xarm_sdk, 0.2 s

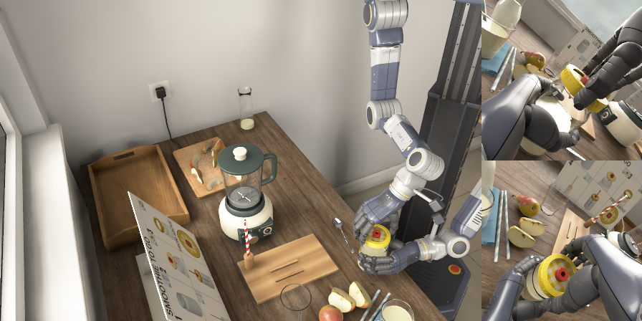R 473 -5 131, -1 0 -100, 80 -59 -1, 76, tips 16 1 124, 20 94 125, 3 92 125, -13 87 121, -28 88 109. L 475 -25 63, 13 -98 -16, -99 -12 -7, 56, tips 19 -11 124, 20 -83 124, 4 -82 125, -12 -85 122, -28 -91 109. Base. Camera 1275 222 1067, -58 -50 -64, -60 80 -7
right.set_servo_cartesian([473.2, -4.7, 130.7, -179.7, 0.1, 53.5])
right.set_gripper_position(677)
right.move_thumb(15.5, 1.3, 124.4)
right.move_index(20.3, 93.6, 125.3)
right.move_middle(3.4, 91.9, 125.2)
right.move_ring(-12.5, 87.0, 121.5)
right.move_little(-27.6, 87.5, 108.8)
left.set_servo_cartesian([475.0, -24.6, 62.7, -157.9, -79.8, -104.8])
left.set_gripper_position(499)
left.move_thumb(19.2, -11.1, 123.7)
left.move_index(19.9, -83.0, 124.4)
left.move_middle(3.9, -81.9, 125.2)
left.move_ring(-12.5, -85.1, 121.6)
left.move_little(-28.1, -91.3, 108.5)
base.move(0.0, 0.0, 0.0)

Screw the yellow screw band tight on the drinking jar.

right.set_servo_cartesian([473.0, -5.6, 131.4, -179.7, 0.2, 78.7])
right.set_gripper_position(758)
right.move_thumb(15.4, -3.7, 124.4)
right.move_index(21.3, 95.9, 125.3)
right.move_middle(3.9, 96.4, 125.2)
right.move_ring(-12.5, 96.2, 121.4)
right.move_little(-27.6, 95.3, 106.9)
left.set_servo_cartesian([474.8, -24.6, 63.1, -158.2, -79.7, -104.4])
left.set_gripper_position(371)
left.move_thumb(19.0, -56.3, 110.8)
left.move_index(20.3, -60.1, 121.8)
left.move_middle(4.5, -68.3, 122.2)
left.move_ring(-12.1, -79.5, 121.0)
left.move_little(-27.3, -88.3, 109.1)
base.move(-0.1, 0.0, 0.0)
